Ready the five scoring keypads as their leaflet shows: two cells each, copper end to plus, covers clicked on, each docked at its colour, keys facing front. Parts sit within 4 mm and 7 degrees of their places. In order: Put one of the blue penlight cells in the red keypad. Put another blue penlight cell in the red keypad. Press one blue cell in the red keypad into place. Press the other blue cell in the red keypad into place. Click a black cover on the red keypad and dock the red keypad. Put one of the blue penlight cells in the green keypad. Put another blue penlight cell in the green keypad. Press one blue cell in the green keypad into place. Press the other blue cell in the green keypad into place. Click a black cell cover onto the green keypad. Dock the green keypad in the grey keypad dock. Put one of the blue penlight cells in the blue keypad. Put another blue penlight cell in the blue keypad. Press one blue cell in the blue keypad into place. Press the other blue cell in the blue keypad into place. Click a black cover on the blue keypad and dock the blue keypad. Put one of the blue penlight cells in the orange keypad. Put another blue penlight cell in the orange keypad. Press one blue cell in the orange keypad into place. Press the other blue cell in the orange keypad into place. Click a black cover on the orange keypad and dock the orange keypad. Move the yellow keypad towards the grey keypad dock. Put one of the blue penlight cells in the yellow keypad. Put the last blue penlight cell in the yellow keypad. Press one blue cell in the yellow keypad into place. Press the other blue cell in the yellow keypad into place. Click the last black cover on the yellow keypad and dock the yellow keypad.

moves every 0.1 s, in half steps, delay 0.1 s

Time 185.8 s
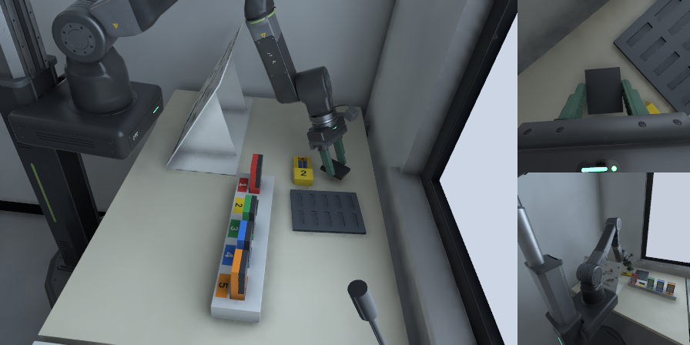C539 R558658449534590472433502426049e497525471

R442472528501560506500
R442476528498560504500
R444486527496560502500
R450496527494560501500
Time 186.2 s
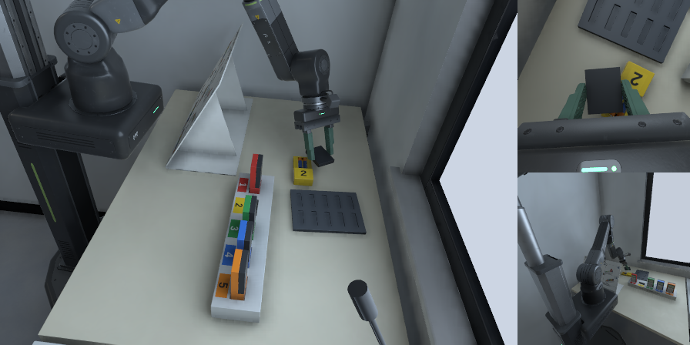C539 R546652454516591462408500460049e493519483

R462510520494552499500
R473522513494542499500
R484522505494532499500
R492516501494520499500
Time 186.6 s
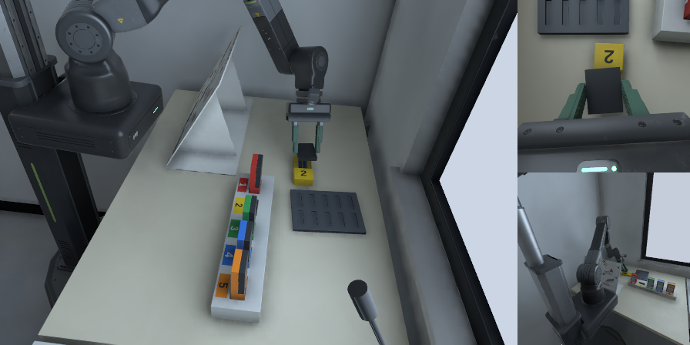C539 R538654459501589455400500497049e493522490

R496506498498510500500
R498502498500504500500
hold
hold
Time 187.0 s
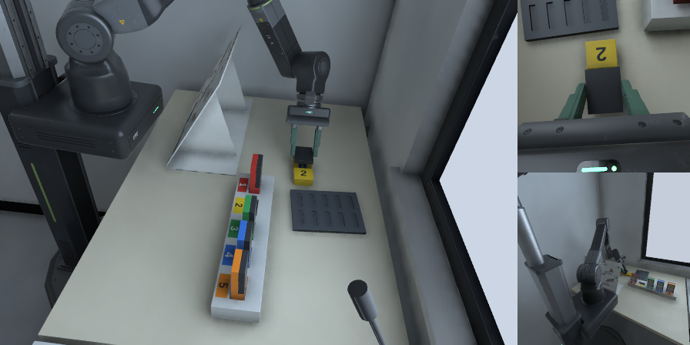C539 R538656459496588453400500507049e495525491

hold
hold
R498498498
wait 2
R498504496
R498512496
R500518496
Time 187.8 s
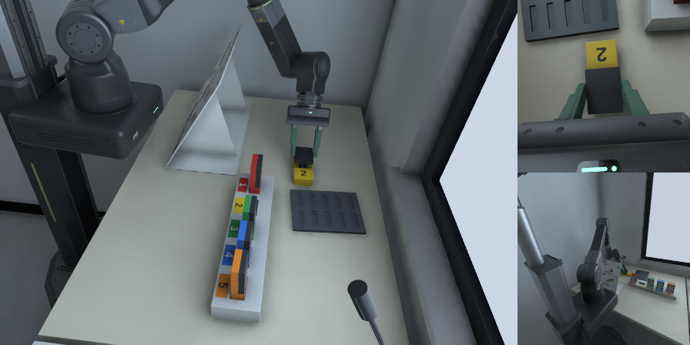C539 R538657459497588453400500507049e495525491

R500518496
R498516498
R498514498
R498514498
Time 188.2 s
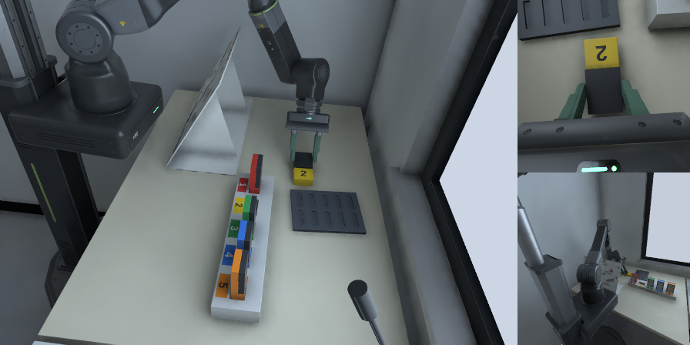C539 R538661458496588453400500507049e497528491

R498516496
R498518496
hold
R498508496
